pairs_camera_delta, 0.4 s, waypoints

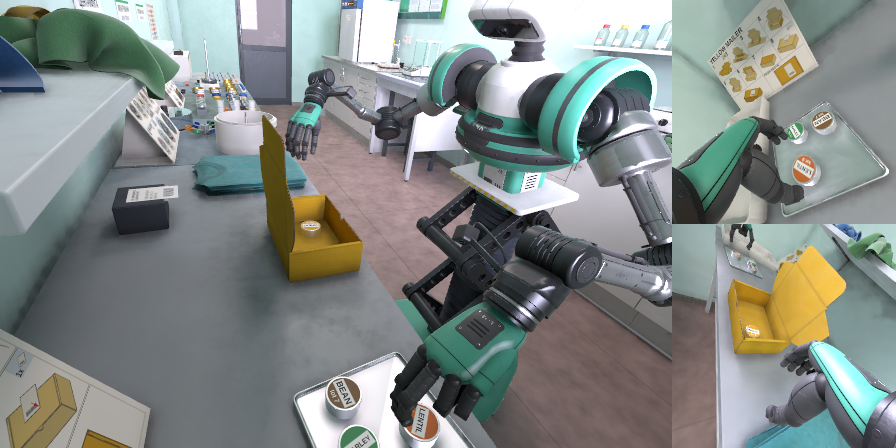R -82 -208 972, -10 90 43, -32 38 -87, 62, tips 15 8 124, 21 85 126, 4 85 125, -13 86 122, -27 88 109. L 116 211 413, -16 88 44, 85 -11 52, 73, tips 15 -3 124, 24 -91 126, 6 -91 126, -10 -40 66, -21 -39 59. Base. Camera 1244, 7 -86 -50

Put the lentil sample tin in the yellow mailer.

R: position x=+0 y=+0 z=+0 grip=+1 thumb thumb_x=+0 thumb_y=+0 thumb_z=+0 index index_x=+0 index_y=+0 index_z=+0 middle middle_x=+0 middle_y=+0 middle_z=+0 ring ring_x=+0 ring_y=+0 ring_z=+0 little little_x=+0 little_y=+0 little_z=+0 | L: position x=-3 y=+28 z=+12 rotation rx=-0.2 ry=+0.0 rz=-0.1 grip=-9 thumb thumb_x=+0 thumb_y=-5 thumb_z=+0 index index_x=-1 index_y=+4 index_z=+0 middle middle_x=+0 middle_y=+5 middle_z=+0 ring ring_x=+0 ring_y=+0 ring_z=+0 little little_x=+0 little_y=+0 little_z=+0 | base forward=+0 left=+0 turn_left=+0.0
